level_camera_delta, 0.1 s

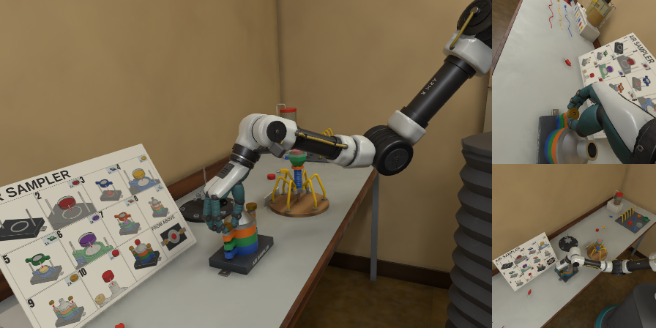R -65 350 738, 0 100 -1, -85 0 -53, 18, tips 11 31 124, 24 60 124, 8 67 126, -10 42 56, -22 42 51. Base. Camera 461, -2 28 96, 100 7 0

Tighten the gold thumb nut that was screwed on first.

R496500505501503500485t512526490i498492497m498482493r500500500l501500501 B500500500
